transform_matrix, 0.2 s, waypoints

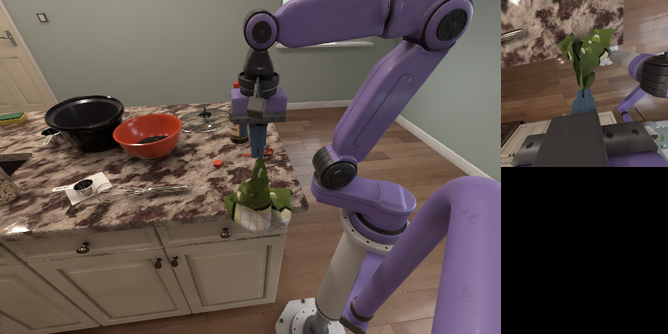R 260 157 260, 0 0 -100, -71 -71 0, 2. Camera 33 472 524, 48 -62 -62, -79 -61 0
matrix: 0.707 -0.707 0.003 0.260 -0.707 -0.707 -0.003 0.157 0.004 0.000 -1.000 0.260; gripper: 0.002

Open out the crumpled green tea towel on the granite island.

matrix: 0.707 -0.707 0.000 0.224 -0.707 -0.707 0.002 0.190 -0.002 -0.001 -1.000 0.237; gripper: 0.005
